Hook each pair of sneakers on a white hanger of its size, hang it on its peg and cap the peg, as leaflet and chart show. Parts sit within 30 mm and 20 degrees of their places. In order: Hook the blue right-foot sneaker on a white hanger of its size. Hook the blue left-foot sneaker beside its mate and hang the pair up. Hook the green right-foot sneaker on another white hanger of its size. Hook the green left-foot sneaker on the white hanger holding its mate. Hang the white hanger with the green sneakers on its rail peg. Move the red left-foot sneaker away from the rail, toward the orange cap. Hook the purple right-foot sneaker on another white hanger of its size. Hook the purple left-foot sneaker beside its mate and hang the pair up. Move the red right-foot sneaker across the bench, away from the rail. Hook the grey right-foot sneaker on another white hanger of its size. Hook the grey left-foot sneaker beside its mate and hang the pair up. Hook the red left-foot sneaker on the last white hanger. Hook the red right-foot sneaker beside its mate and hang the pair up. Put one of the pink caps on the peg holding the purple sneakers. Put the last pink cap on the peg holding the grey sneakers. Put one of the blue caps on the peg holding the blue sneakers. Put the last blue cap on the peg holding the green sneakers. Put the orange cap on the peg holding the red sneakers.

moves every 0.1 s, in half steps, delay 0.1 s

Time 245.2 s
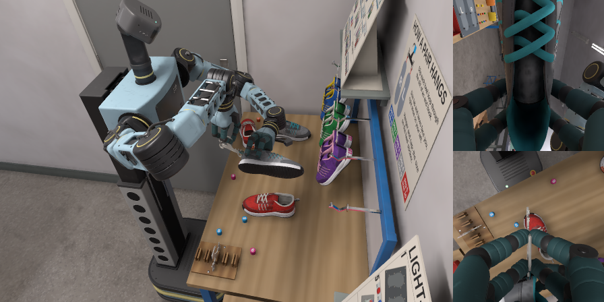C543 R482669448497599509563495577000t519495630i519507630m481507630r481495630e452612373 L501679429456500410500400500032t519524629i519476630m481477629r481523630e495682549

L499516502502500501500
L499518502508500506500
Rt500524485i499462468m499463470r499532477 L497520500513500516500
L496526502525500529500
L495530503536498541500
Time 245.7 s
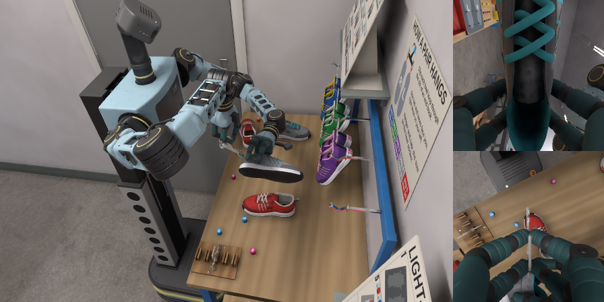C543 R482669448497599509563495577000t519495630i519507630m481507630r481495630e452612373 L501684429456502410504400496032t519524629i519476630m481477629r481523630e495683549

L491534508545498552500
L488534511550500558500
L483534514552500562500
L480534517552500562500
L476530519550500561500
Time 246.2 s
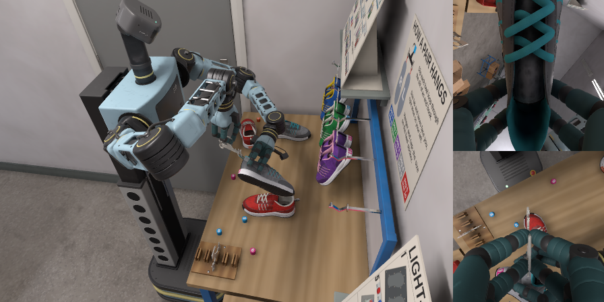C543 R482669448497599509563495577000t519495630i519507630m481507630r481494630e452612373 L500692430453514413542417464032t519524629i519476630m481477629r481523630e498677550

L475524521550500558500
L473518522547500556500
L473514522545500552500
L475512521541500548500
L477508517536500541500
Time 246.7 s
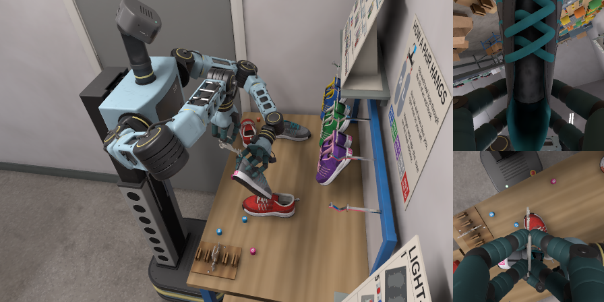C543 R482669448497599509563495577000t519495630i519507630m481507630r481494630e452612373 L494698435445522420571462441032t519524629i519476630m481477629r481523630e501672551

L483504514527500533500
L485502511521502525500t500486496i499524490m499524490r499476491e511474496
L489500507513502516500t500495499i500509498m500509498r500492498e511476493
Lt500501500i500499500m500499500r500501500
Lt500502500i500497500m500497500r500503500
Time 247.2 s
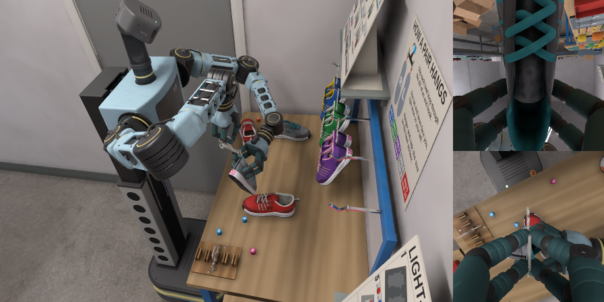C543 R482669448497599509563495577000t519495630i519507630m481507630r481494630e452612373 L491699438439524425577494436034t519526629i519476630m481476629r481524630e503667551

Lt500504500i500496500m500496500r500504500
Lt500515501i500485501m500485501r500516501
Lt500518501i500483500m500482500r500517500
Lt500511501i500487500m500488500r500512500
Lt500502500i500495500m500495500r500505500
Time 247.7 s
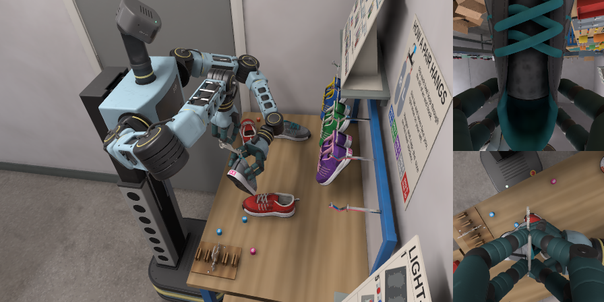C543 R482669448496599509563495577000t519495630i519507630m481507630r481494630e452612373 L490699438438524425576495436062t519540630i519462631m481463631r481537631e503666551

Li500500501
hold
Li500501500
Lt500500501
hold
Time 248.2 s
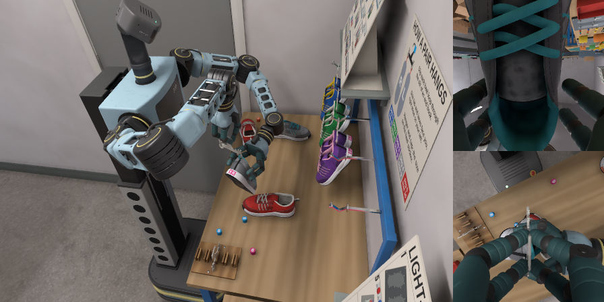C543 R482669448496599510563495577000t519495630i519507630m481507630r481494630e452612373 L490699438438524425576495436068t519542630i519458631m481457631r481542631e503666551

hold
hold
hold
L502498507
L507496514
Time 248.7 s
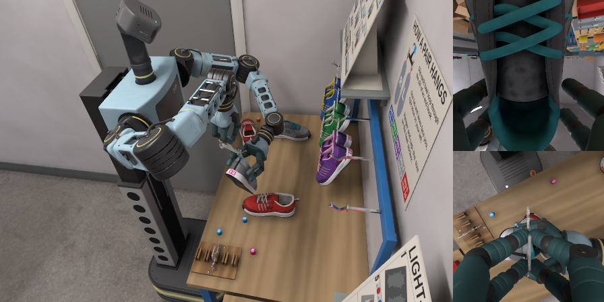C543 R482669448496599510563495577000t519495630i519507630m481507630r481494630e452612373 L490699438438524425576495436068t519542631i519458631m481457631r481542631e503666551

L516492524
L524488534
R498498499 L536484547500500497500
R501498490 L546486560500502494500
R506498468 L550498577497504479500
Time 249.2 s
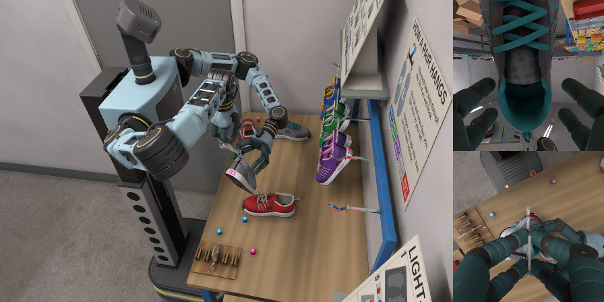C543 R482669447496599510563495577000t519495630i519507630m481507630r481494630e452612373 L496697445439525425577494436068t519542631i519458631m481458631r481542631e502665555

R510500448 L551516591494508464500t500506499i500494500m500494500r500506500
R509500440 L547530605493512449500t500510499i500490500m500490500r500510500e479476558
R508498444 L545538617495514444500t500509500
R506498453 L543538626497516442500m500495500
R505498460 L543540628498516443500
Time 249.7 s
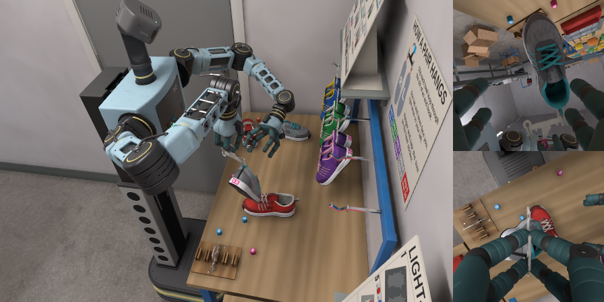C543 R485669436496599510563494577000t519495630i519507630m481507630r481494630e446616367 L508702468445540427566469432086t519552631i519450631m481449631r481551631e498660568

R506500465 L543538631503516444500
R504500467e483504489 L542538630506516447500
R506500468 L543536628508518447500
R505498470 L546534628513518448500
R505498470498500499500 L549532628519520450500
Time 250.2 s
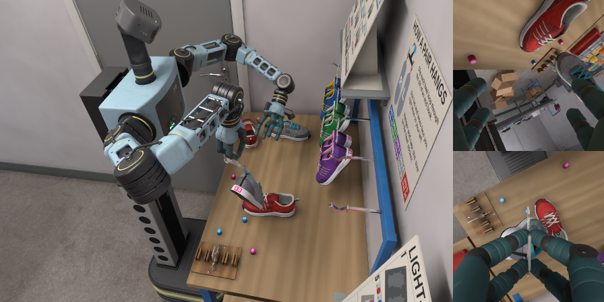C543 R486670428496599510563495577000t519495630i519507630m481507630r481494630e442619363 L519711497458563434540447425088t519553631i519448631m481448631r481552631e488656582

R505500470t500523486i499462467m499463470r499533476 L552530628523520451500
R506500468 L553530626529522454500e475476523
R506498465 L554528625532522456500
R507498464 L555526623536526460500
R507498461499498502500 L557526619542528462500
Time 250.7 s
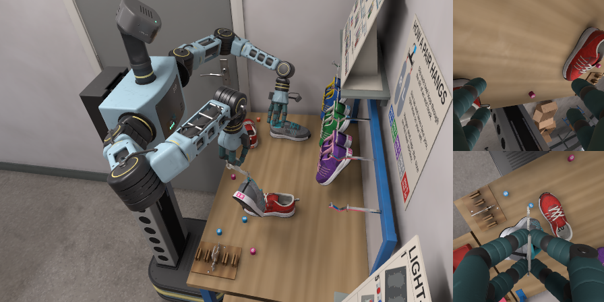C543 R488670421497599510563495577000t519495631i519507630m481507630r481494630e438621360 L531718525476585453508454412088t519552631i519448631m481448631r481552631e481651588

R509498458 L554526609544528467500
R509498455 L550524595545526472500
R507498451 L542524577543526477500
R505498451 L533524560540524481500
R505496454 L522524542531520485500
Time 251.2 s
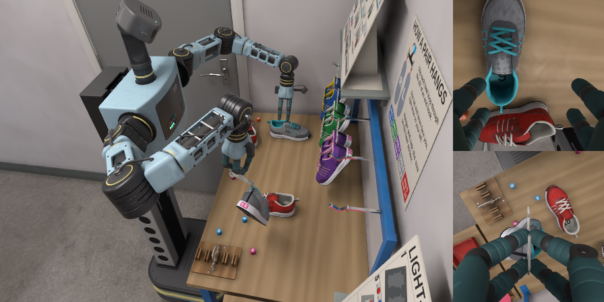C543 R490669412496599510563495578000t519495631i519507630m481507630r481494630e435623358 L543725548490598486482484403088t519552631i519448631m481448631r481552631e482650588

R504496461 L512522526523514491500
R501498472 L504516514515510495500
R500498482 L500510506510506495500
R499498489
R498498496 L497502500
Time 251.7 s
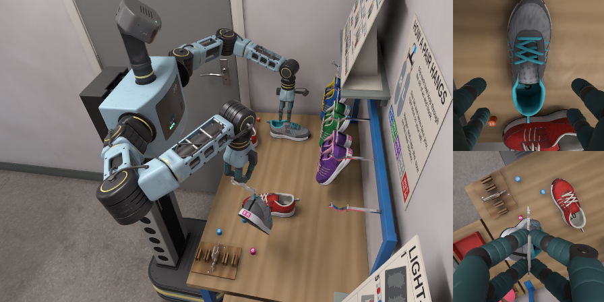C543 R492669404496599509563495578000t519495631i519507630m481507630r481494630e431626356 L546729553495600501472499404088t519552631i519448631m481448631r481552631e483651587

hold
hold
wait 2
L494504500
L490514502
L482528506502500504500
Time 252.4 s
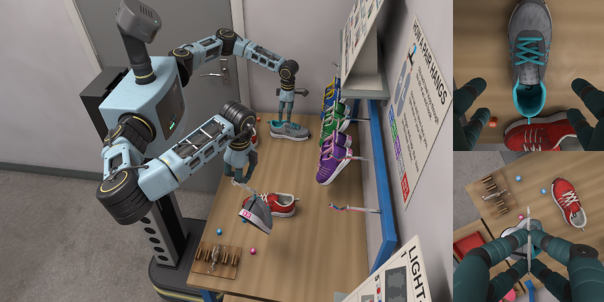C543 R492669404496599509563496578000t519495631i519507630m481507630r481494630e431626356 L546729553496600501472500404088t519552631i519448631m481448631r481552631e483651587

L475540508504500508500
L469552508504500514500e513508488
L466560506504500517500
L469562505504500517500
L475560505505502512500
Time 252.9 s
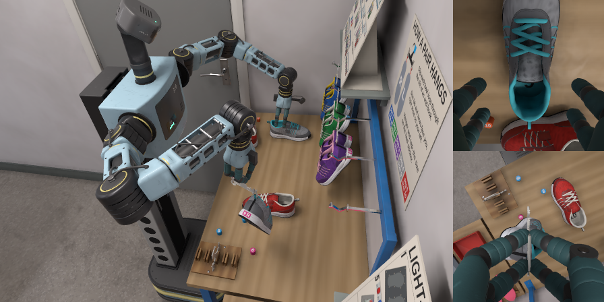C543 R492669404496599509563496578000t519495631i519507630m481507630r481494630e431626356 L540739555488599503472500404088t519552631i519448631m481448631r481552631e485653585

L483552504502500507500
L489544501500500503500t500495500i500506500m500506500r500494500
L493530502
L494518500m500506500
L497508500t500495500i500504500m500504500r500496500
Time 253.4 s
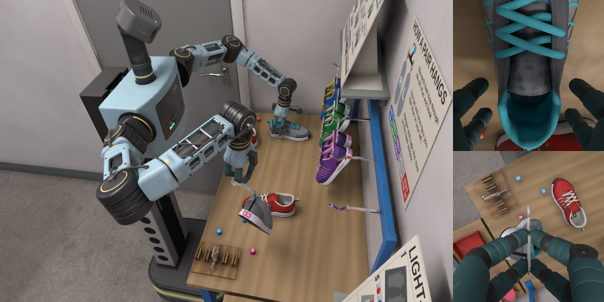C543 R492669404496599509563496578000t519495631i519507630m481507630r481494630e431626356 L537751556482598505472500404081t519549631i519452631m481452631r481548631e487658582

Li500507500m500507500r500493500
Lt500486500i500522499m500521499r500478499
Lt500497500i500506500m500506500r500494500
Lt500486498i500519497m500520497r500481497
Lt500478495i500533491m500531491r500468491
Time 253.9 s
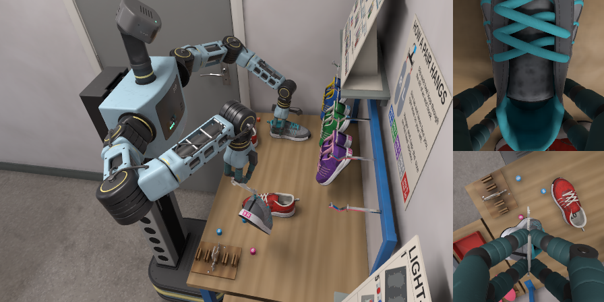C543 R492669404496599509563496578000t519495631i519507630m481507630r481494630e431626356 L537752556482598505472500404059t519539631i519464631m481466631r481536631e487658582

Lt500471492i500543484m500541484r500457484
Lt500474493
Lm500536485r500462485
Lt500480495i500535486m500533486
Li500531487m500530487
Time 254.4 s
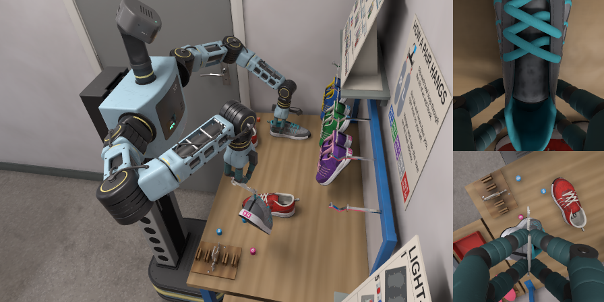C543 R492669404496599509563496578000t519495631i519507630m481507630r481494630e431626356 L537752556482598505472500404038t518528629i519474630m481476629r481527630e487658582

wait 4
L498496499
hold
hold
hold
L497488500
L497476500497502500500
L494458495490510502500
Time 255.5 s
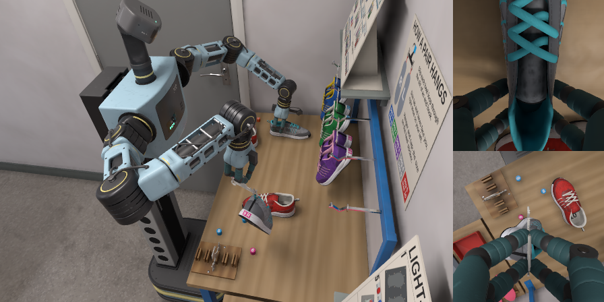C543 R492669404496599509563496578000t519495631i519507630m481507630r481494630e431626356 L537751556482598505472500404034t518526629i519476630m481478629r481525629e487658582

L490444487478522505500
L481434470465534507500
L472430455454544508500
L464430441446552504500
L459432431442556500500
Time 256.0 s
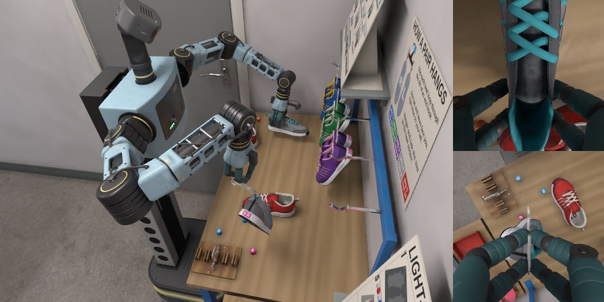C543 R492669404496599509563496578000t519495631i519507630m481507630r481494630e431626356 L534740551478597491455481413034t518526629i519476630m481478629r481525629e483654587

L454436424441556495500
L452438420441554492500
L452440417439554488500
Rr500533475 L451442416440554484500
L450444413440552481500
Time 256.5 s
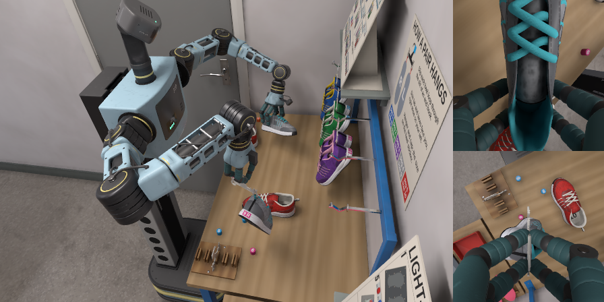C543 R492669404496599509563496578000t519495631i519507630m481507630r481494630e431626356 L524725534471587461424454455034t518526629i519476630m481478629r481525629e477652591

L449446412440552478500
L449446409441550474500
L449446409441550471500
L448446406441548468500e505502497
L450446405442548466500e512506492
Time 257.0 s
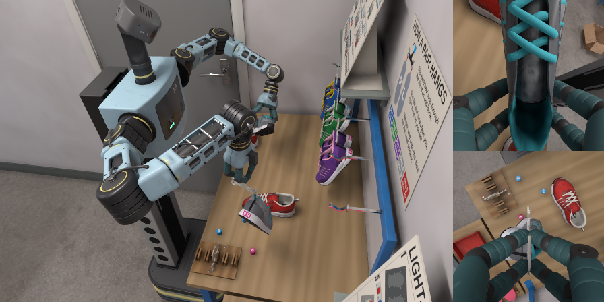C543 R492669404496599509563496578000t519495631i519507630m481507630r481494630e432626356 L513713513465570439408462509034t518526629i519476630m481478629r481525629e475652593

L448446403443546465500e520510486
L448446401443546465500e526514482
Re499494502 L446446399443544462500e532518475
L446446397441544461500
L447446395441544461500
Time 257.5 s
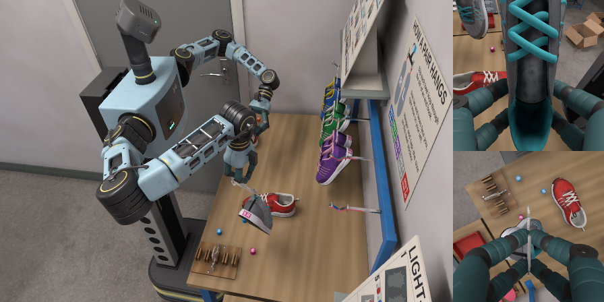C543 R492669404496599509563496578000t519495631i519507630m481507630r481494630e431625356 L502701491456552426414500551033t518526629i519476630m481478629r481525629e479654590

L446446394441542461500
L447446389441540461500
L445446388441540461500e555542429
L445444385440540459500e557544414
L445444382439538461500e554546402
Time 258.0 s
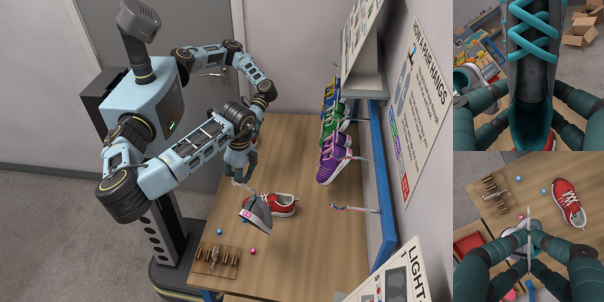C543 R492669404496599509563496578000t519495631i519507630m481507630r481494630e431625356 L490689467444533424442550565033t518526629i519477630m481478629r481525629e490662578

L448446379437536463500e548552388
L446448378438534465500e540552376
L447452377435532468500e529552367
L450458379435528471500e517548362
L457468390438522474500
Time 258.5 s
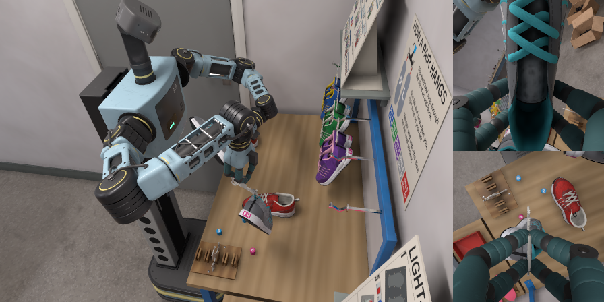C543 R492669404496599509563496578000t519495631i519507630m481507630r481494630e431625356 L479677441429517431479588543033t518526629i519477630m481478629r481525629e500672553

L464478404446518477500
L474492425456512484500
L483502446466508487500
L490508468477504493500
L496508483485502496500
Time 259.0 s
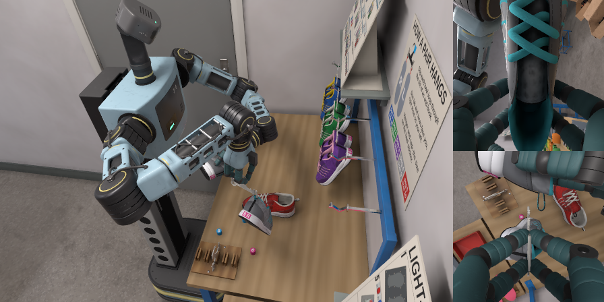C543 R491669404496599509563496578000t519495631i519507630m481507630r481494630e431625356 L472673420421503438498600507033t518526629i519477630m481478629r481525629e498680529

Lt501485496i499529486m499528487r499469486
hold
Li499529487m499528487r499469486
hold
hold
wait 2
